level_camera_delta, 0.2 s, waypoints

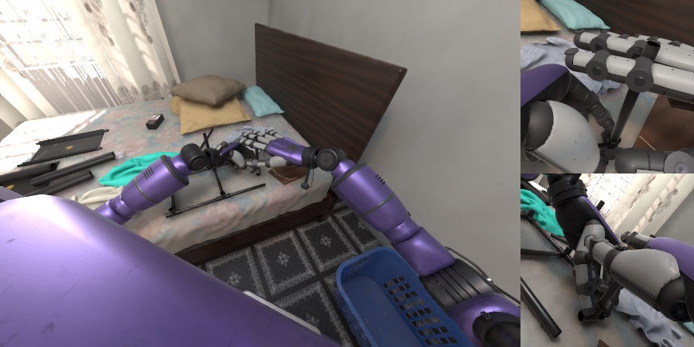R 26 610 627, -37 88 29, -68 -47 56, 86, tips 120 153 151, 60 256 163, 9 275 171, -40 258 165, -86 217 143. L -24 635 661, 74 67 -4, -1 -5 -100, 12, tips 31 -55 217, 35 -109 219, 5 -77 129, -17 -71 114, -37 -69 104. Camera 672, 0 72 69, 100 1 0

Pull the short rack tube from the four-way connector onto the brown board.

R498501502501500499501t500500500i500500500m501501499r500501498l500500500 L500514499500499502488t496484496i498514496m503501494r500500495l501499496
